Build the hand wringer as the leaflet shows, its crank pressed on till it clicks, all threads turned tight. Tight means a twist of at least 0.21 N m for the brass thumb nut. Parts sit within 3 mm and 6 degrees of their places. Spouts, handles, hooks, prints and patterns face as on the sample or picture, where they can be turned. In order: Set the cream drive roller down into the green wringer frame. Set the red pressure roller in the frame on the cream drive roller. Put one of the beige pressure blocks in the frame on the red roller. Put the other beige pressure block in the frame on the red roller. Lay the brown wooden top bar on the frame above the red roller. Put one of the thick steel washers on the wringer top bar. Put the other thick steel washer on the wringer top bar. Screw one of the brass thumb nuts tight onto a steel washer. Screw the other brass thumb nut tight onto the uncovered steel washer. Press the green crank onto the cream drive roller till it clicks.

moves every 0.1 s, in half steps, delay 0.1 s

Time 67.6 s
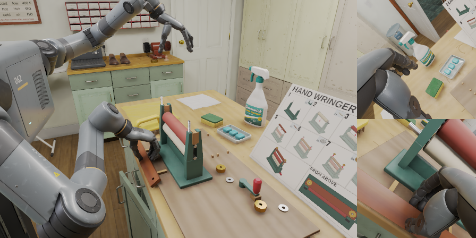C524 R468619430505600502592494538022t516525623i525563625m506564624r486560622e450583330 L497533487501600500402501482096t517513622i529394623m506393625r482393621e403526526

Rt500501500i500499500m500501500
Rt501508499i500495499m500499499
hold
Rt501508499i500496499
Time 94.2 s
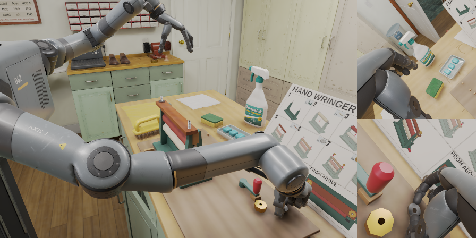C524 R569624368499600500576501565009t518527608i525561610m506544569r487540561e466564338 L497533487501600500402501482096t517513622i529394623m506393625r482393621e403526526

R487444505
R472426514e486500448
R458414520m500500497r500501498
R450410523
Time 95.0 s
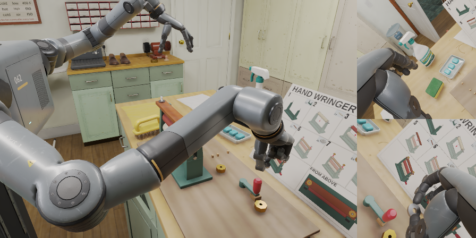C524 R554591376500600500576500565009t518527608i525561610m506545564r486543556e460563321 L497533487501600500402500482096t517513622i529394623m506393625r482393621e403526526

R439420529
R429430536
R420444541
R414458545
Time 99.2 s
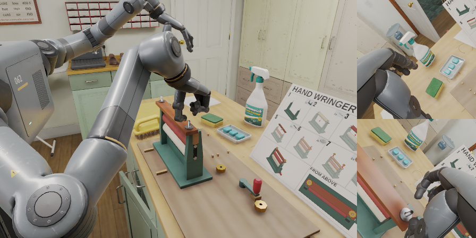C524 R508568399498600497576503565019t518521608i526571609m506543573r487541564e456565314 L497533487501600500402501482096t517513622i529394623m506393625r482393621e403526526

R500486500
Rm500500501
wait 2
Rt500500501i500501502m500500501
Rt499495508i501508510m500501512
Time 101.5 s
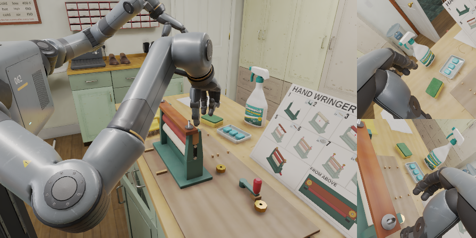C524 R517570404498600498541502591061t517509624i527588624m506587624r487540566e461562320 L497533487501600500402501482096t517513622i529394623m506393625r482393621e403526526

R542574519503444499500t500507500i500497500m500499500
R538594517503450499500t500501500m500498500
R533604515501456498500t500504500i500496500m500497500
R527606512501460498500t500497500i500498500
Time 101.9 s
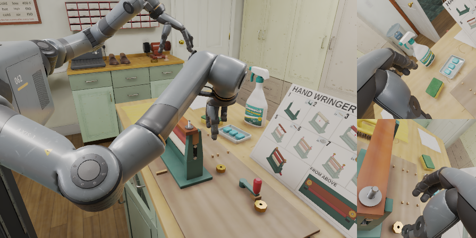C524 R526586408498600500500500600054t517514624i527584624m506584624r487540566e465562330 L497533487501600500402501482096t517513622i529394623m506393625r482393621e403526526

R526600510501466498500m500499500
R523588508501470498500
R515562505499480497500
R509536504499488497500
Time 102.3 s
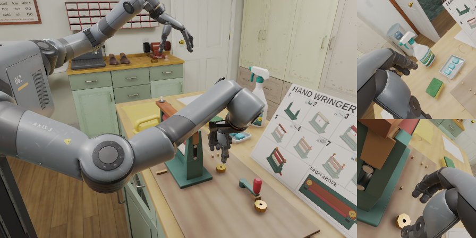C524 R531607410499600500474499596054t517512624i527582624m506583624r487540566e467563343 L497533487501600500402501482096t517513622i529394623m506393625r482393621e403526526

R504516502501494498500
R501506498500498500500
hold
hold
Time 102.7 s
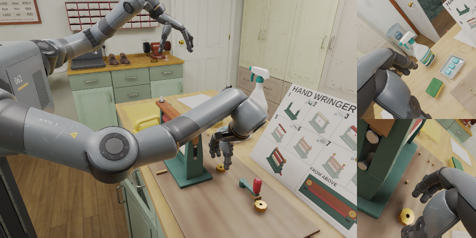C524 R532612411499600500468499595055t517511624i527582624m506583624r487540566e467562347 L497533487501600500402501482096t517513622i529394623m506393625r482393621e403526526

hold
Re503490493
Re509474484
R500498500e513462482
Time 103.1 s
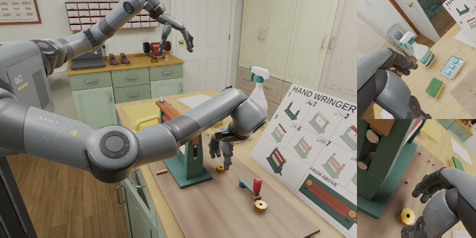C524 R532613411499600500468500595055t517511624i527582624m506583624r487540566e468561347 L497533487501600500402501482096t517513622i529394623m506393625r482393621e403526526

Re514460484
Re513456486
Re514456493
R501500498e511456496
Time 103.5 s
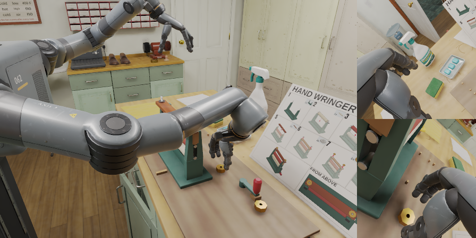C524 R533612411499600500468500595055t517511624i527582624m506583624r487540566e471550343 L497533487501600500402501482096t517513622i529394623m506393625r482393621e403526526

Re509458500
Re510458507
Re506458507
Re505468509
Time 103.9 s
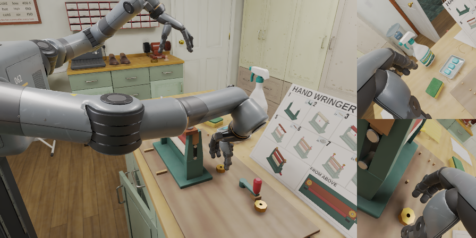C524 R533613411499600500468500595055t517511624i527582624m506583624r487540566e472543343 L497533487501600500402501482096t517513622i529394623m506393625r482393621e403526526

hold
hold
hold
hold
R501510498t500504500i500496500m500496500
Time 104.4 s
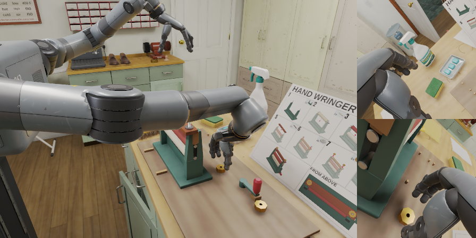C524 R533612411499600500468499595055t517511624i527582624m506583624r487540566e473539344 L497533487501600500402501482096t517513622i529394623m506393625r482393621e403526526

R501520498t500505500i500495500m500495500
R500526500t500505500i500495500m500495500
R500526500t500504500i500495500m500495500
R500522500t500504500i500495500m500495500
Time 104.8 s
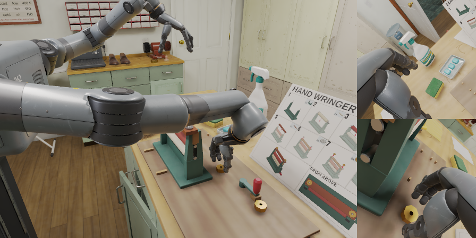C524 R533616411499600500468499595046t517515624i526578625m506578624r487540566e473542346 L497533487501600500402501482096t517513622i529394623m506393625r482393621e403526526

R500516500t500504500i500495500m500495500
R500508500t500504500i500495500m500495500
Rt500504500i500496500m500495500
R498500499t500504500i500496500m500495500
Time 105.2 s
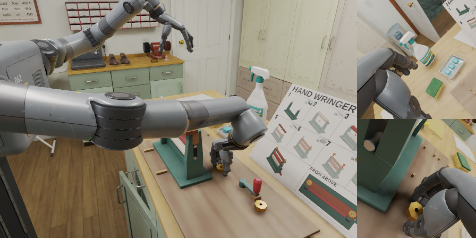C524 R533620411499600500468499595034t517521624i526571625m506571624r487540566e472544347 L497533487501600500402501482096t517513622i529394623m506393625r482393621e403526526

Rt500504500i500496500m500495500
Rt500504500i500496500m500495500
Rt500505500i500496500m500498500
Rt500501500i500499500
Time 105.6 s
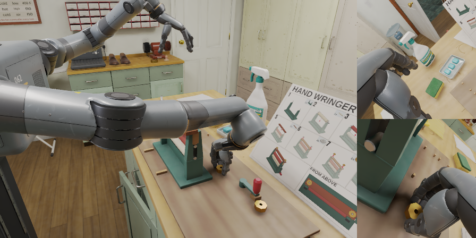C524 R533620411499600500468499595027t517524624i525567625m506566625r487540566e472544347 L497533487501600500402501482096t517513622i529394623m506393625r482393621e403526526

Rt501510498i500496499m500495498r500500499
Rt502520494i499491497m500490496r500500497
Rt503527491i499488496m500487495
Rr500500497
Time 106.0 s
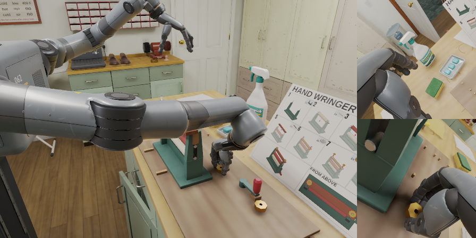C524 R533620410499600500468499595023t517526623i525566624m506565624r487540564e472544347 L497533487501600500402501482096t517513622i529394623m506393625r482393621e403526526

Rt502525492i499487496m500487495r500500497
R500498500t501518495i499490497m500490496r500500497
R500492500t501517495r500500497
R499482502i499491498m500490497r500500497
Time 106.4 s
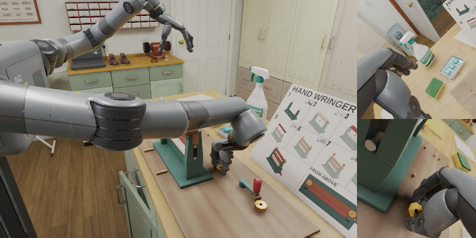C524 R533620410499600500468499595023t517526623i525566624m506565624r487540561e472544347 L497533487501600500402501482096t517513622i529394623m506393625r482393621e403526526

R497462503e502474486
R490444507r500501498e503460479
R478426519500504500500t502519495i499490497m500489496
R467416529500506500500t502522493i499488496m500488495r500501499
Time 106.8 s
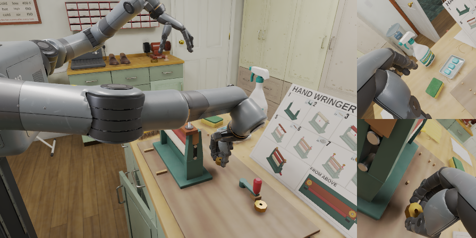C524 R531608413499600500469499595023t517526623i525566625m506565625r487541558e473536342 L497533487501600500402501482096t517513622i529394623m506393625r482393621e403526526

R461410533500508500500t502524492i499487496m500487494r500501499
R458408534500508500500t503526492r500501499e494444473
R458408534502508501500r500501499e495442482
R460410535502508501500e492444488
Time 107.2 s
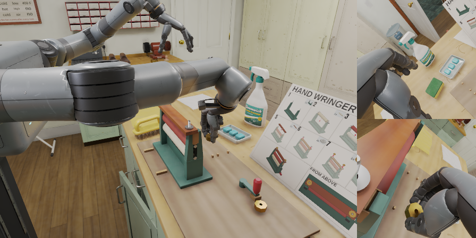C524 R523591419500600500474500597022t517526623i525565624m506565624r486542557e472527336 L497533487501600500402501482096t517513622i529394623m506393625r482393621e403526526

R457414538500508500500e492448494
R450418543499508502500e490452498
R443430549501510503500e490454502
R435442556502512501500e489454506
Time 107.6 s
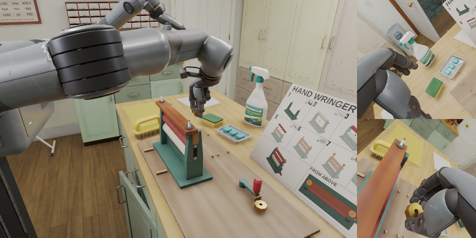C524 R513573428499600500481500598022t517526623i525565624m506565624r486543556e470515334 L497533487501600500402501482096t517513622i529394623m506393625r482393621e403526526

R428458562500512500500e490458513
R425470565500514500500e489456519
R424478567502514501500e488456526
R424484567502514501500
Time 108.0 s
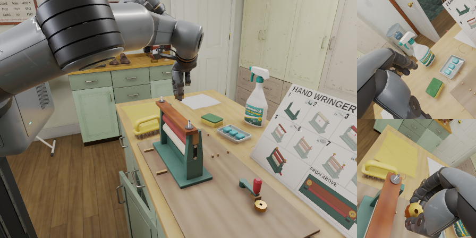C524 R498564442499600500490500600022t517526623i525565624m506565624r486543556e468506337 L497533487501600500402501482096t517513622i529394623m506393625r482393621e403526526

R429486560500512500500
R443490549500510500500
R465504528
R487514509502502501500
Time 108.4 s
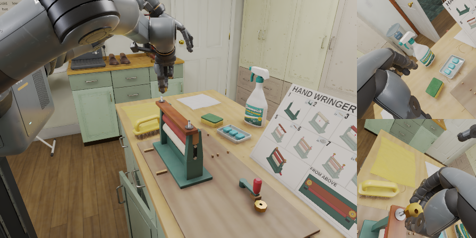C524 R484562454499600501499499600022t517526623i525565624m506565624r486543556e465497344 L497533487501600500402501482096t517513622i529394623m506393625r482393621e403526526

R500512500
hold
R500502500
hold
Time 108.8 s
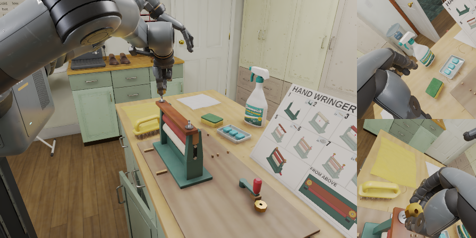C524 R484564455499600501499499600022t517526623i525565624m506565624r486543556e465498346 L497533487501600500402501482096t517513622i529394623m506393625r482393621e403526526

hold
hold
R501502498500502500500
R499506497e497492503
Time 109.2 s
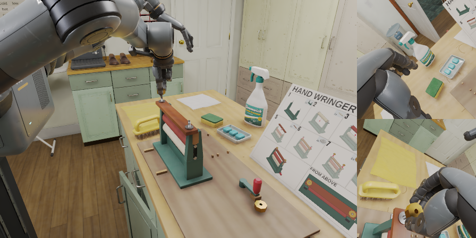C524 R484565455499600501500499600022t517526623i525565624m506565624r486543556e465498346 L497533487501600500402501482096t517513622i529394623m506393625r482393621e403526526

R499506497
R498508499
R500514500
R500518500
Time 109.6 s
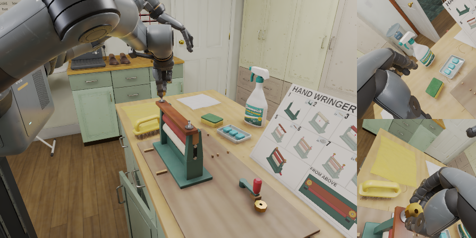C524 R484566455499600501500499600022t517526623i525565624m506565624r486543556e465497346 L497533487501600500402501482096t517513622i529394623m506393625r482393621e403526526

R500516500
R498512499498504499500
R498506499498520499500
R500500500500538500500e467440516
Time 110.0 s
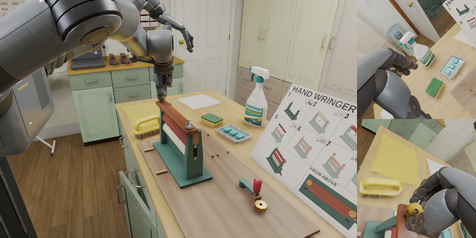C524 R484570455499600500503500600022t517527623i525566625m506565624r486543556e465498347 L497533487501600500402501482096t517513622i529394623m506393625r482393621e403526526

R501500498500548500500
R501500498501550498500
R501498498501550498500
R503498499502546501500
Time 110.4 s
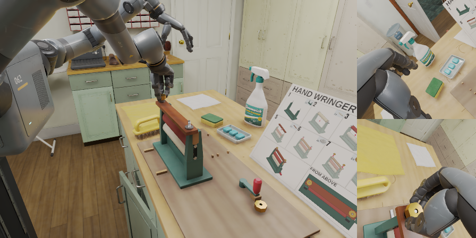C524 R483570455500600501537499593022t517527624i525566625m506565624r486543556e456483352 L497533487501600500402501482096t517513622i529394623m506393625r482393621e403526526

R502498501502530501500
hold
hold
hold
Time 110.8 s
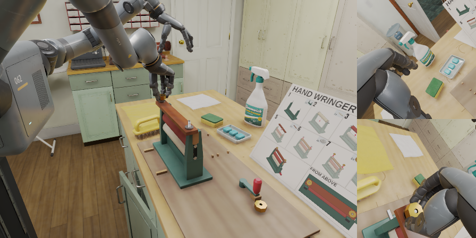C524 R484570455499600501553499585022t517527624i525566625m506565624r486543556e452478356 L497533487501600500402501482096t517513622i529394623m506393625r482393621e403526526

R501500498t502519494i499490497m500490496
R501502498t500507499i500497499m500497499
Rt500499500i500501500m500501500
R503500499497500501500t500499500i500501500m500501500
R508502506489502504500t500498500i500501500m500501500
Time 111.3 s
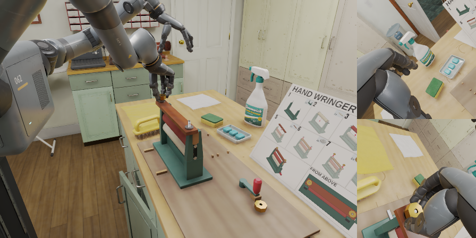C524 R484570455500600501553499585025t517525624i525567625m506566625r486543556e452478356 L497533487501600500402501482096t517513622i529394623m506393625r482393621e403526526

R506506516483498508500t500498500i500502500m500502500
R489504530488486508500t500496500i500505500m500506500r500499502e513518530
R477504542496476505500t500495499i501507500m500508500r500499505e518524523
R483502547500470500500r500498506e525534518
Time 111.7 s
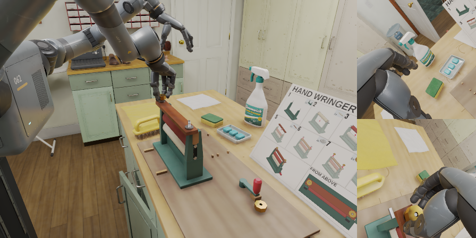C524 R483570457495600493549509587035t516518624i526570625m506569625r486542557e453480361 L497533487501600500402501482096t517513622i529394623m506393625r482393621e403526526

R499500541500468500500t500501499r500498506e531546514
R520498529500468500500r500499505
R535500516500470500500t499502500r500500504
R540500494500470500500t497502500
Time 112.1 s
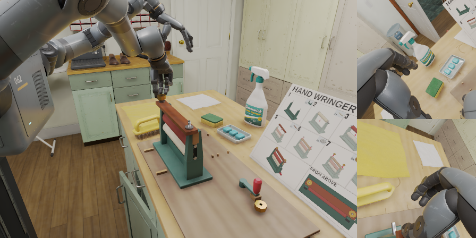C524 R482571466496600492528509596043t520516623i526575625m506575625r487540564e459490364 L497533487501600500402501482096t517513622i529394623m506393625r482393621e403527526

R538502473500468500500t495499500
R523504460500468500500t495495501
R499504453502468501500t496493501 L501498492
R472500459502470501500t498493501e510512463
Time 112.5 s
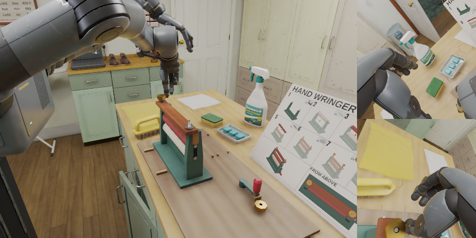C524 R489571463499600491505509599036t516522623i526575625m506575625r487540566e466500360 L497533488501600499402501482096t517513622i529394623m506393625r482393621e403527526

R455498473500470500500t500495500e503502473 L496498498
R446498493498468499500t502499500 L496500505
R447502507498468499500
R460502519500470500500t503503500
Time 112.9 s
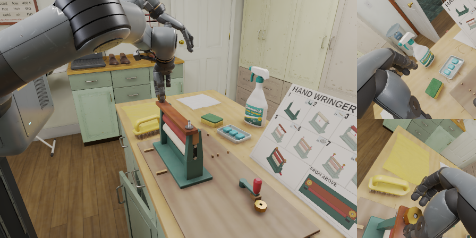C524 R481571457501600492482508598044t514514624i526575625m506575625r487540566e467502354 L497533487501600500402501482096t517513622i529394623m506393625r482393621e403526526

R475502531499470502500t502504500
R497500536499470502500t501504500
R516500533500470500500t500504500
R534500522500470500500
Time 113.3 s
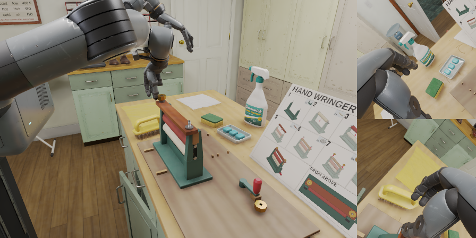C524 R476571463502600492460508591042t520517624i526575625m506575625r487540566e469508360 L497533487501600500402501482096t517513622i529394623m506393625r482393621e403526526

R544502505500470500500t496500500e500528533
R539504482500468500500t495496500
R525502465500468500500t496494500
R504500451500470500500t498493500 L501498494
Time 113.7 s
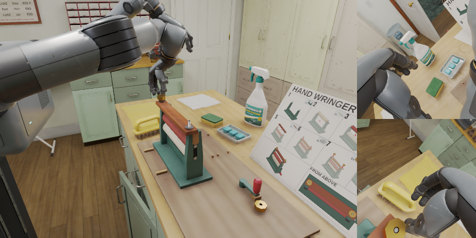C524 R483571464504600493437508578036t516523623i526575625m506575625r487540566e470515367 L497533488501600500402501482096t517513622i529394623m506393625r482393621e403526526

R487498450500472500500t500494500
R486500467500484500500t503496501
R492498490500494500500t504499501 L496498500
Rt504501500
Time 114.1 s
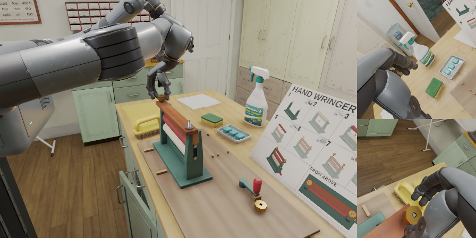C524 R482571456505600495426507567044t514515623i526575625m506575625r487540566e471516362 L497533487501600500402501482096t517513622i529394623m506393625r482393621e403526526

Rt503502500
Rt502503500
Rt501504500
R487500494t501505500
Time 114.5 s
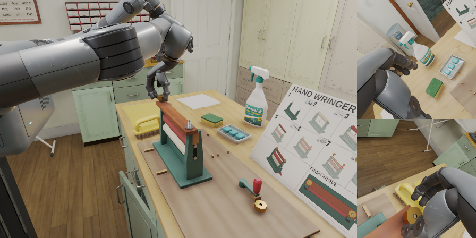C524 R482571456505600495425508566045t518514624i526575625m506575625r487540566e471516362 L497533487501600500402501482096t517513622i529394623m506393625r482393621e403526526

R468502488t500505500e501488478
R459502494e499486482
R459500512t500506499
R474500532
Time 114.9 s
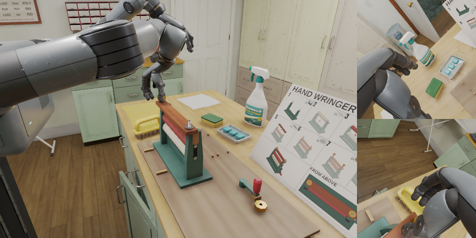C524 R477571454505600495426508566043t518516624i526575625m506575625r487540566e471515360 L497533487501600500402501482096t517513622i529394623m506393625r482393621e403526526

R498500548t499504499
R521500545t498500500
R542500532
R551502510t496495501
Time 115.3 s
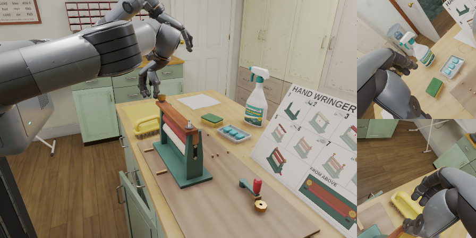C524 R474571463505600494425508566035t519523623i526575625m506575625r487540566e470516368 L496533487501600500402501482096t517513622i529394623m506393625r482393621e403526526

R546502481t497494501e501502498
R526500461t498493501
R501498450500502500500t500494500 L500498496
R475500454
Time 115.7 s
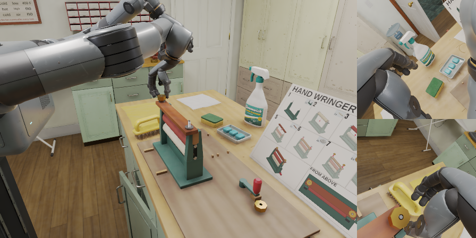C524 R483571461505600494425508566040t514519624i526575625m506575625r487540566e470517368 L497533488501600500402500482096t517513622i529394623m506393625r482393621e403527526

R457500469t503499500
R452500494t504502500e500488480
R460500519t503504500e496488509
R481500537t501504500
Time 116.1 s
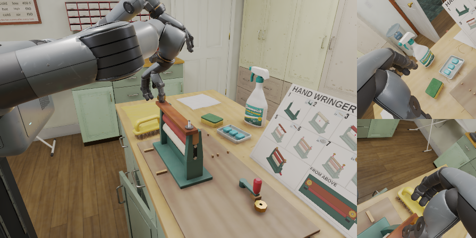C524 R476571454505600495426508567045t516514624i526575625m506575625r487540566e471515359 L497533487501600500402501482096t517513622i529394623m506393625r482393621e403526526

R505500548t500504500
R529500544t497503500
R549502529t495500500
R553504504t494496500
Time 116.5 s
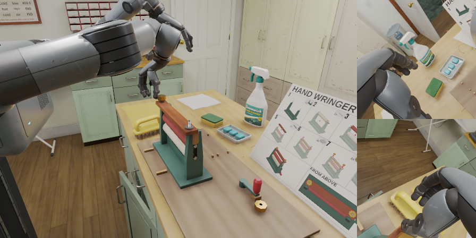C524 R474571463505600494426508567036t521523623i526575625m506575625r487540566e470516368 L496533487501600500402501482096t517513622i529394623m506393625r482393621e403526526

R544504476t496494500
R522500457t498493500e509496467
R496498450t500494501e509486451
R471498456t502496501
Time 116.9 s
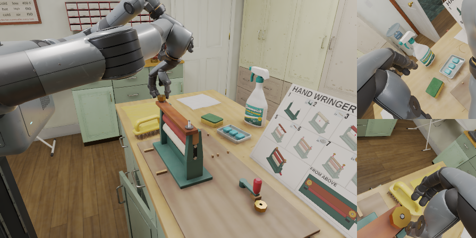C524 R483572461505600494426508567040t513519623i526575625m506575625r487540566e470517367 L497533488501600499402500482096t517513622i529394623m506393625r482393621e403526526

R454500475t504499501
R454500499t504502500
R465500524t503504500
R485502539t501504500
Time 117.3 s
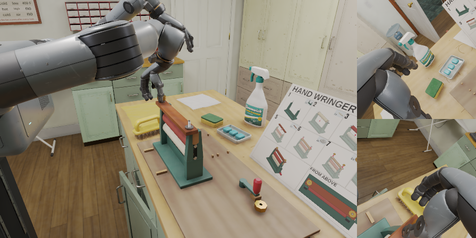C524 R475572455505600494426508567045t516514624i526575625m506575625r487540566e471515359 L497533487501600500402501482096t517513622i529394623m506393625r482393621e403526526

R508502550t499505499
R531500543e490508551
R550502525t494500499e492506538
R556504508t494495500
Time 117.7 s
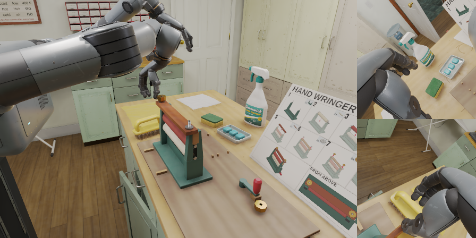C524 R475571463505600494426508567036t520523623i526575625m506575625r487540566e470516369 L496533487501600500402501482096t517513622i529394623m506393625r482393621e403526526

R548502495t496493501
R531498479t499495501
R514498458t501498501
R503496451505500504500t502500500
